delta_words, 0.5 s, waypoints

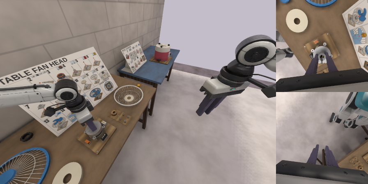R 288 339 238, 0 100 0, -98 0 -21, 28. L -245 470 237, 0 100 0, -66 0 75, 31. Base. Camera 568, 0 68 73, 100 0 0

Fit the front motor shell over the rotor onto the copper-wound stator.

R right 0 L right 1 down 4 close 31
